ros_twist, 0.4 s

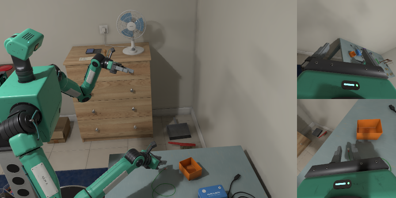R 675 -153 80, 65 48 -59, 59 -81 0, 32. L 533 294 397, 89 -39 -22, -27 -86 43, 110. Camera 578 -1171 1068, 4 86 -51, 100 -7 -4

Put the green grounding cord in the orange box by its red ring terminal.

right_twist: {linear: {x: 0.005, y: 0.002, z: -0.008}, angular: {x: 0.00, y: 0.00, z: -0.02}}
right_gripper: {position: 0.029}
left_twist: {linear: {x: 0.000, y: 0.000, z: 0.000}, angular: {x: 0.00, y: 0.00, z: 0.00}}
left_gripper: {position: 0.110}
